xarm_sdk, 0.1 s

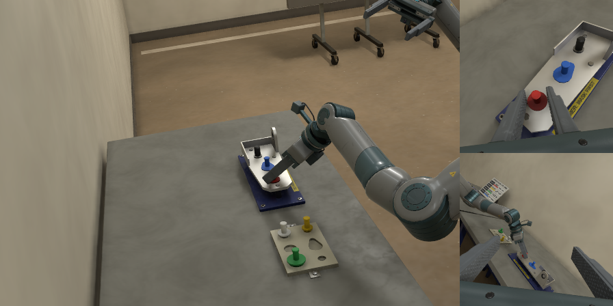R 365 -432 336, 65 76 -7, 72 -58 38, 128. L 726 -110 62, 62 -37 -69, -52 -86 0, 36. Base. Camera 700 1313 817, 8 -90 -43, -99 -3 -12
right.set_servo_cartesian([364.8, -432.1, 335.9, 100.4, -67.1, 129.8])
right.set_gripper_position(850)
left.set_servo_cartesian([726.3, -109.9, 62.0, -179.8, -46.3, -31.3])
left.set_gripper_position(238)
base.move(0.0, 0.0, 0.0)

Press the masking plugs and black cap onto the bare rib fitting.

right.set_servo_cartesian([363.8, -431.7, 336.5, 100.3, -67.0, 129.9])
left.set_servo_cartesian([725.8, -110.0, 65.6, -179.7, -46.1, -31.3])
left.set_gripper_position(236)
base.move(0.0, 0.1, 0.0)
